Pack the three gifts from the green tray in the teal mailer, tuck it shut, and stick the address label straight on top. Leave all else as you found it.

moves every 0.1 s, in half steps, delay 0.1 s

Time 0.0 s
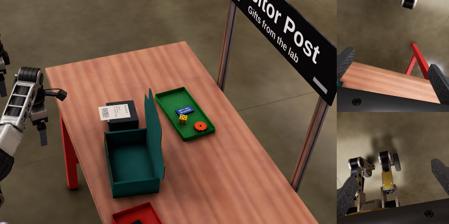C542 R412795545500600499544499410110e401753475 L369794598500600500456500590110e345758663

hold
B502500497
B507500488
B515500476
B522499463
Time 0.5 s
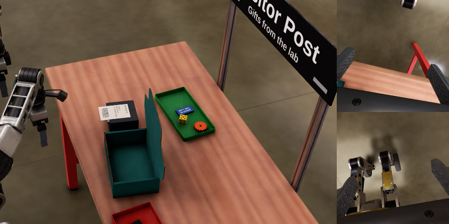C542 R413795543500600499542499409110e401753474 L372794597500600500458500591110e348758663

B529499452
R500500498 L502500498 B535498443
R500500498 B539498435
B543497429
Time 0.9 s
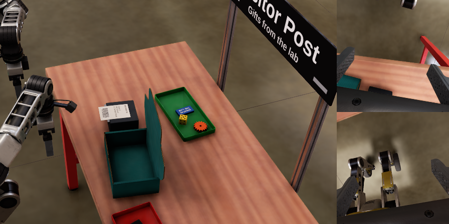C542 R424795531500600499525499403110e398753465 L392794592500600500474500597110e381758661

B546497424
B547496422
B547496421
R500500498 B546497423
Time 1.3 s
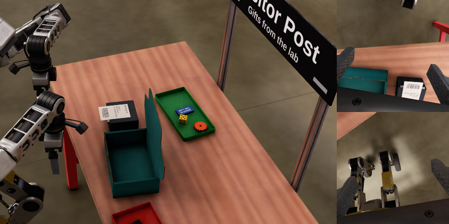C542 R433795513500600499503499400110e394753454 L417794579500600500497500600110e422758649

B544497426
B541497432
B536498439
B531499448
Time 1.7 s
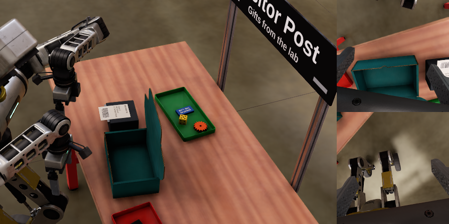C542 R439795495500600500482500402110e387754445 L436794563500600500518500598110e454758630

B525499459
B518499470
B510500482
R499500503
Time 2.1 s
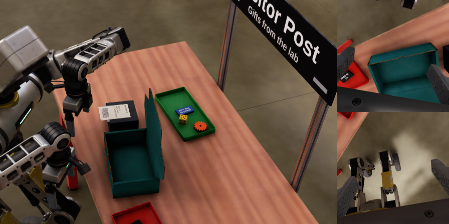C542 R439795486500600500473500404110e384754442 L443794555500600500527500596110e468758620

L498500504
L499500503
hold
hold
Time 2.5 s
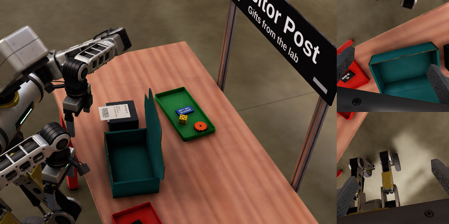C542 R439795487500600499473499404110e384753442 L443794555500600500527500596110e468758620

hold
E504500
E523498
E554495
E589493
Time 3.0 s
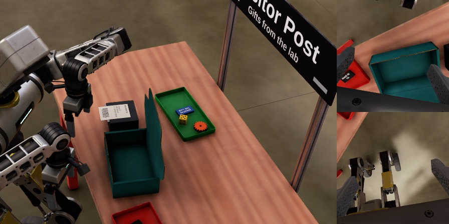C542 R439795487500600499473499404110e384753442 L443794555500600500527500596110e468758620

E615491
E625490
E617490
E592492
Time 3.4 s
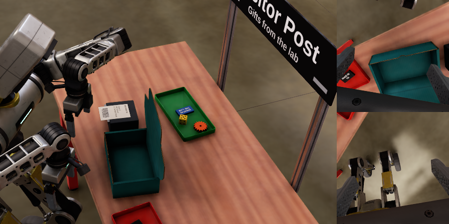C542 R439795487500600499473499404110e384753442 L443794555500600500527500596110e468758620

E556495
hold
hold
hold
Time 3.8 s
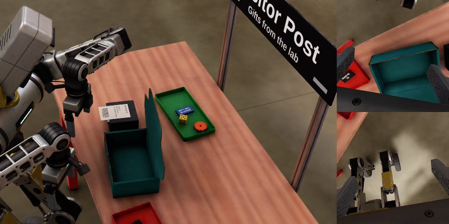C542 R439795487500600499473499404110e384753442 L443794555500600500527500596110e468758620

hold
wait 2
L528500549500492500460e487494565
L555500596500484500460e476502620
L567500621500480500460e462512640
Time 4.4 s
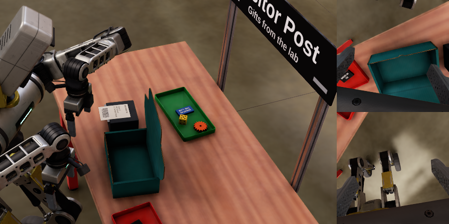C542 R439795486500600500473500404110e384753442 L447794561500600500523500597087e466758633

L565500618500482500484e457526627
L566500616500482500500e451532613
L567500619502482500500e444532602
L567500619502480500500e445534584
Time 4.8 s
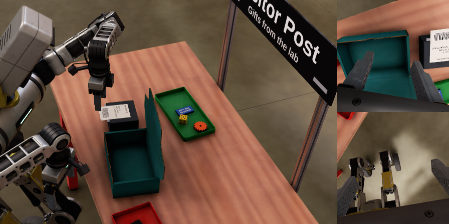C542 R439795487500600500473499404110e384753442 L459794583500600499512501599056e459763652

L568500617502480498500e447536572
L568500617502480498500
L568502617502480500500e453528549
L571512609502482500500e462522536
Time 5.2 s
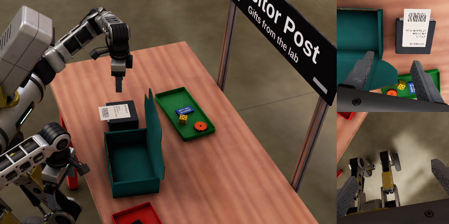C542 R439795487500600499473499404110e384753442 L473794608500600499497501600056e447770668

L575524596502482498500e476520522
L583550573502480498500
L589572551502480498500
L593586538502480500500
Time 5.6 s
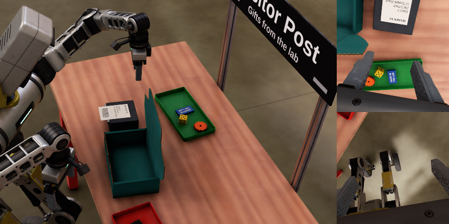C542 R439795487500600499473499404110e384754442 L491802629499600499481501598056e442776674

L594592534500482498500
L594596532500482498500
L594596530502480498500
L595594528502480498500
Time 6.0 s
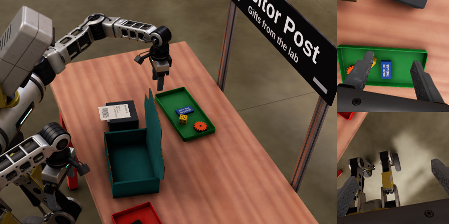C542 R439795487500600499473499404110e384754442 L508819636499600499470501595056e447779671

L594594530500482498500
L592592530500482498500
L587588527502482498500
L558560516502488498500
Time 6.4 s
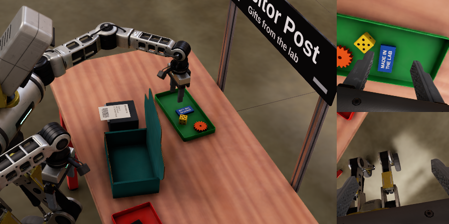C542 R439795487500600499473499404110e384754442 L527838643499600499457500590056e458783661

L526526504
hold
hold
hold
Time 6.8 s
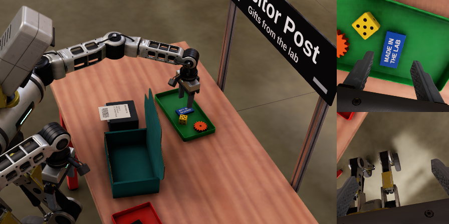C542 R439795487500600499473499404110e384753442 L534846645499600500452500588056e463787654

L500500500
L500510500
L504534501
L506556501500502500500
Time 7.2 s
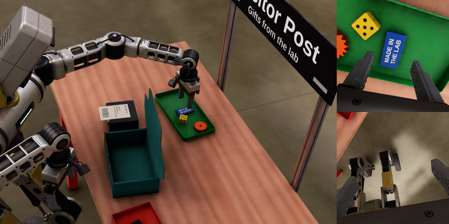C542 R439795487500600499473499404110e384754442 L535848645500600500452500588056e463787654

L504562501
L502550500
L500526500
hold
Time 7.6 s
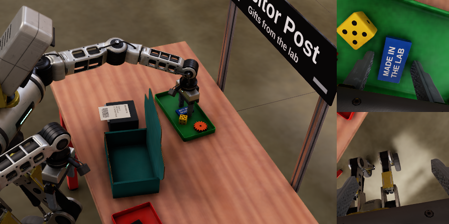C542 R439795487500600499473499404110e384754442 L535859645500600500453500588056e465793652

L500498500
L500498500500500500460
L500500500500500500460
L500500500500500500460
L500500500500500500490
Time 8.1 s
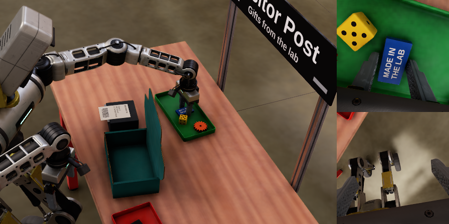C542 R439795487500600499473499404110e384754442 L535859645500600500453500588034e464792652

L500500500500500500490
L500500500500500500490
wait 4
L482456501
L459412501500502500500
L428402504498504500500
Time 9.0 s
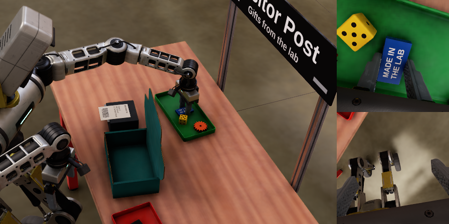C542 R440795487500600499473499404110e384754442 L534856645499600500453499588034e463791654

L406420503498506500500
L391440500500506502500
L379452494500506502500
L373470485500506502500
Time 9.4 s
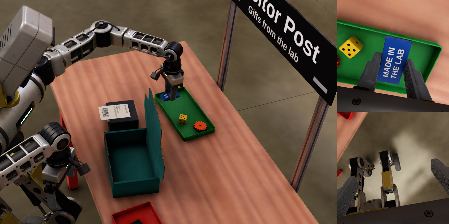C542 R439795487500600499473499404110e384754442 L513837645500600500457500590034e443785674

L368486478500508502500
L367496474500508502500
L367500472500506502500
L381500462500506502500
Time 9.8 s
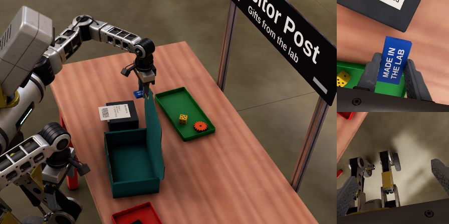C542 R439795487500600499473499404110e384754442 L485835640501600500461500592034e425789684

L401502451500506502500
L442502425500508502500
L484500400500508502500
Re502500500 L516500379500508502500e616466450
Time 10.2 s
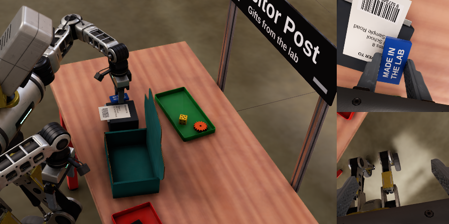C542 R439795487500600499473499404110e384753442 L469835630501600500465500594034e422789685

L532500371498506502500
L538498370498506500500
L536502368498506500500
L539500367500506500500
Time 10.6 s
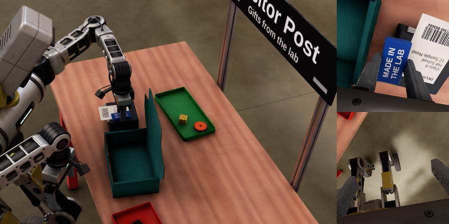C542 R439795487500600499473499404110e384754442 L474835604500600500470500595034e447782671

L539500367498508500500e586476385
L538500368498508500500
L540498369498506500500
L540500367498506500500
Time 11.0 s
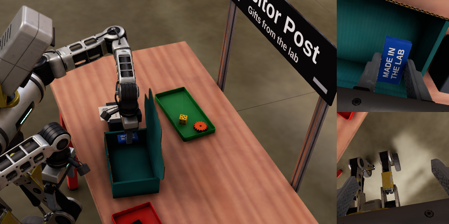C542 R439795487500600499473499404110e384753442 L483835573499600501476499597034e469777640

L538500372498508500500
L524500417
L510500467
hold
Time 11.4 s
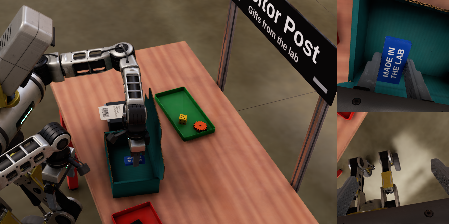C542 R439795486500600499473499404110e384754442 L488835552499600501479499598034e474777622

hold
hold
hold
L502540500
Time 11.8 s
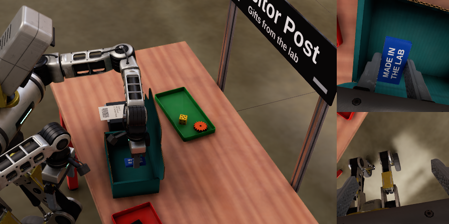C542 R439795487500600499473499404110e384754442 L489835552500600500479500598034e474777622

L502580500
L500596500
L500584500
L500566502e503526494
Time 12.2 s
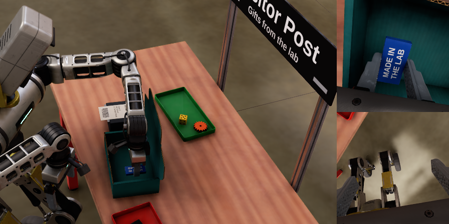C542 R439795487500600499473499404110e384754442 L489850552499600500479500598034e475786622

Re500500500 L500548500500500498514
L500526500
hold
hold
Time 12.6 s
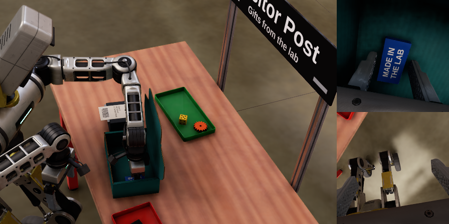C542 R439795487500600500473499404110e384754442 L489859552500600500479500598048e475789621

hold
hold
L500448500e500470502
L499396504e496442512
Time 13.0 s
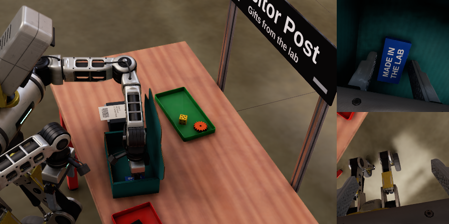C542 R440795487500600499473499404110e384753442 L489855552500600500479500598048e475787621

L495382515
L488406536500502500500
L483436568500506498500
L473470599501508496500
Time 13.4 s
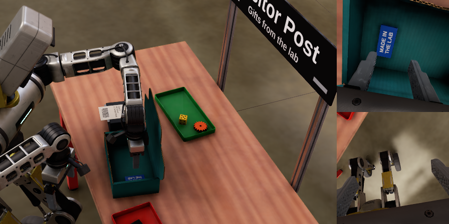C542 R439795487500600500473499404110e384754442 L487836557501600499480501598048e473778626

L466492616501508496500
L465498624501510496500
L465500626501510496500
L462502628501510496500
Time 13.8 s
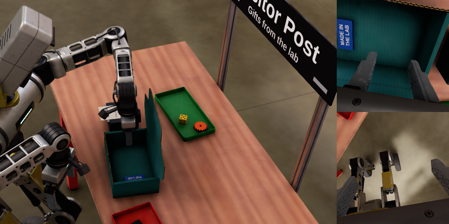C542 R439795487500600500473499404110e384754442 L480833582504600499487501599048e465778650

L462502628501510496500
L465502626501508496500
L465502626503508496500
L465502626503510496500
